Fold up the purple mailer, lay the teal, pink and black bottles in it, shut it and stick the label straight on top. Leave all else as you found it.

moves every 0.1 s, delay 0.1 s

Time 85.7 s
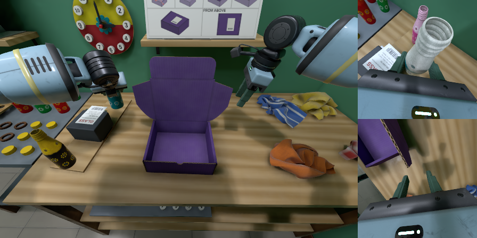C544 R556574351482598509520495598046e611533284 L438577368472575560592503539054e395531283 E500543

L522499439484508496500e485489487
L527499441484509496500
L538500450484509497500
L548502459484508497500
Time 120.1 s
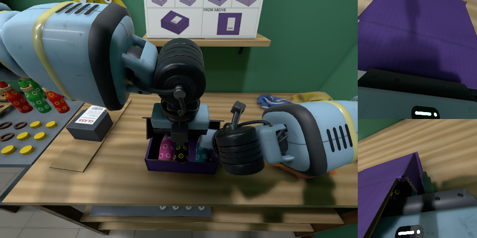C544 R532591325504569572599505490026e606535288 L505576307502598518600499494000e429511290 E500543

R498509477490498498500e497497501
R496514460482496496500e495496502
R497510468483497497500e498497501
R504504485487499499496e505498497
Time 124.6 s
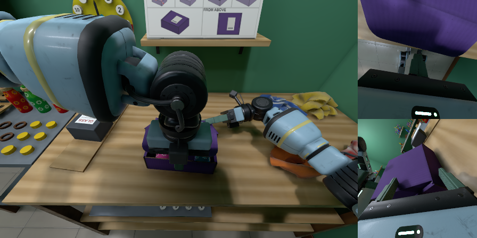C544 R526595344403520486504571571106e605580279 L504578291500600500600500495000e428513290 E500543

hold
hold
L498511514500501500500
R500500501500501500500 L496523527
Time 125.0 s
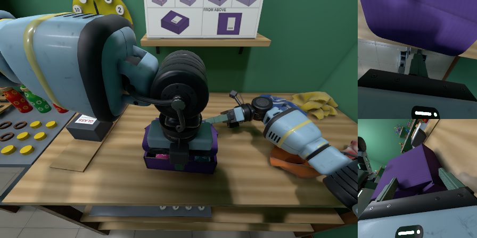C544 R526595345403520486505571571106e605580279 L504580293500600500600500494000e428514291 E500543

L497531530503501500500
L500531526507501499500e504513505
L502523526512500499500e504504502
R500503499502499499500 L502513527515500499500e504498500
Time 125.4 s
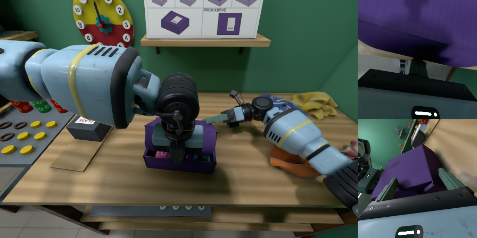C544 R526594345403520487505571570106e605581279 L504592305501600509600500493000e429520293 E500543

R500505496508496495500 L502507519515500499500
R500508494514493491500 L502504510515500498500
R499512492516493489500 L501502503515500498500
R499515492514494489500 L501499498512500499500
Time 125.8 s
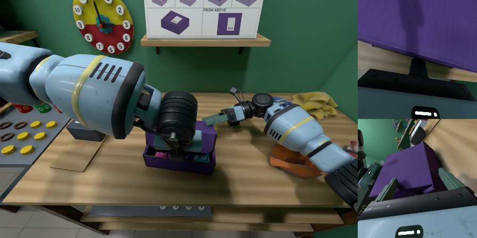C544 R527595344406529485506560580106e606578280 L504595309503596530600500493000e430519293 E500543

R499512494511495492500 L500496487502500500500
R499506497507497495500 L499491475491500501500
R499505498508498496500e505495499 L497483470484500501500
R499507497510498495500 L498477471482500501500
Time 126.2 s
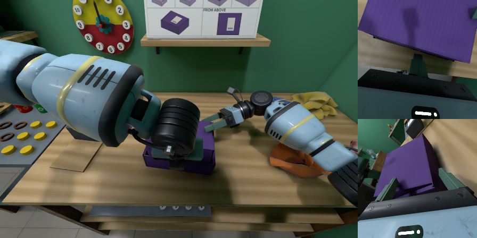C544 R526598342409539485507550587106e607577280 L504592300502598522600500493000e429517292 E500543

R500505498508499497500 L499483482488500501500
R500505498504499498500 L500494493
L500500499498500500500
L500501500499500500500
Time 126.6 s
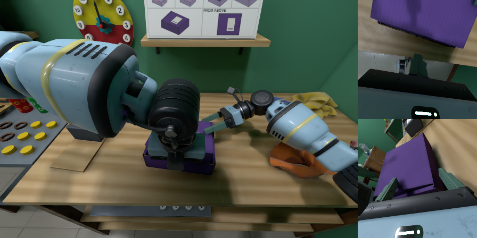C544 R526598342410541486507544589106e608576279 L503587296501599511600500493000e427516292 E500543

R500507498502500499500
R501509496507502498500
R502511493512504497500
R502515491514503496500
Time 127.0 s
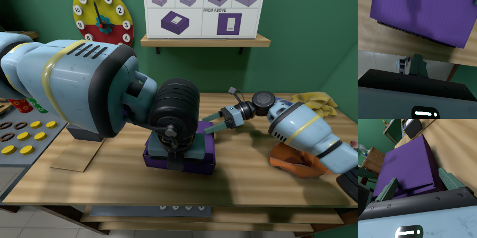C544 R527597341409542493510538592106e612577277 L503587296501599511600500493000e427516292 E500543

R501518494515501496500
R499507498514500497500
R499506499510499497500
R500507499506499498500
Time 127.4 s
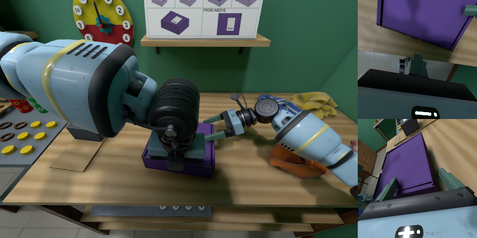C543 R527600340411545501512521597106e616579273 L503587296501599511600500493000e427516292 E500543

hold
hold
hold
R508503505492500499500 L489494502499484497508e486494495
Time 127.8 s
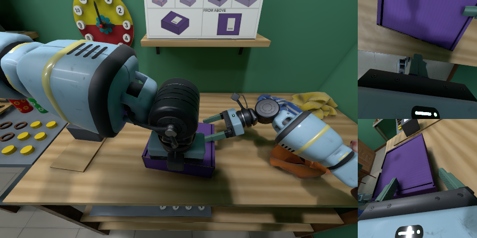C544 R527600340410544501512521597106e616579272 L503587296501599511600500493000e428516292 E500543

R518497509483500500500 L477488504497467494511e470491490
R531486507485500501500 L469485506495458492500e461491486
R540479498493500501500 L468485505495456493506e461494485
R547478493498500500500 L469485504494456494500e462497484
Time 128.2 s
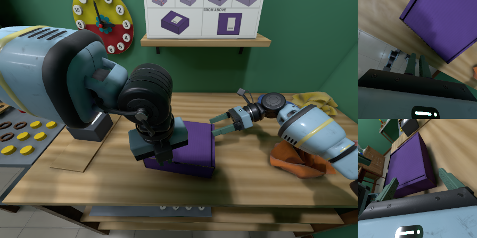C544 R541595341410543493512540591106e617575273 L490581298507600506583491554017e413513286 E500543

R548479491 L469486505493456494505e464497482
R547480492 L468487506493456495500e466498481
R546480491 L468488506492455496506e469497480
R546480491 L468489505491455497500e471497479
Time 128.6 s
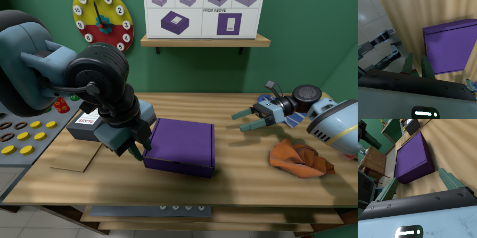C544 R562586337410543493512540591106e627570266 L477575300513599501531495595028e398512278 E500543

R546480491 L468489506491456497506e473499479
R540483492 L468491506491456498500e473508482
R531487494 L468492506490456499506e475512484
R517493497 L468493506489456499500
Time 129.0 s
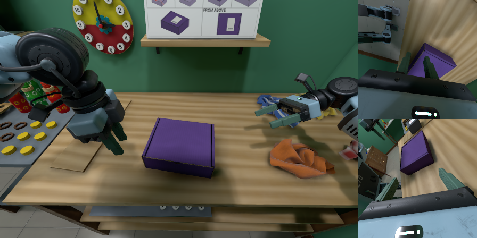C544 R576580334410543493512540591106e632565262 L464572303517599497475507596040e386514270 E500543

L468493507489456500505e480512485
R500500500 L468494506488456501500
L468495507487457501506
L469495507487457502500
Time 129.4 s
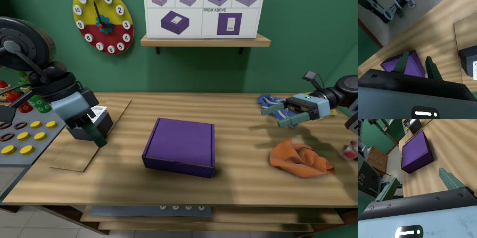C544 R578579334410543493512540591106e633564261 L451569305521597491422522559051e378518263 E500543

L469497507487457503506e488510489
L468498506486457504500e489508489
L467499507485457504506
L468498507485458505500
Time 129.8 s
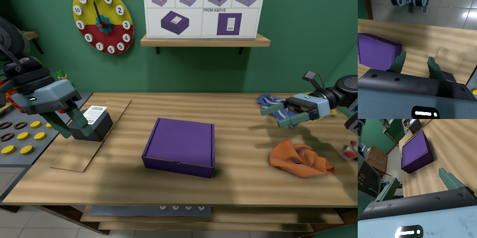C544 R578579334410543493512540591106e633564262 L435568309525595484404523487063e374522258 E500543

L469500507484458506505
L469501507484458507500
L469502507483459508506e499498497
L468502507482459509500e500497498
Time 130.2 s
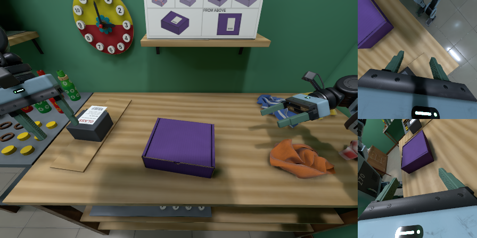C544 R578579334410543493512540591106e633564262 L422568312528593477429503429074e372522256 E500543

L468503508482459509506e501499501
L469504508482460510500e501504504
L469505507481461511506e502507507
L469506507480462513500e505503509
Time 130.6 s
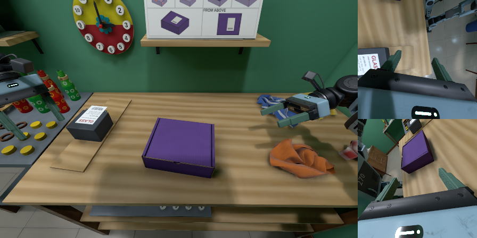C544 R578579334410543493512540591106e633564262 L410569315531590470475477406086e372523257 E500543

L469507507480462514504e507500511
L471506507482465513500e508499512
L475506506484471511500
L486503504490483507500
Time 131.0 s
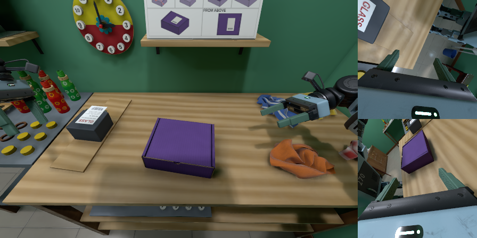C544 R578579334410543493512540591106e633564262 L397572318533586461529452417090e376523262 E500543

L496501502497494503500
L500500500
hold
hold
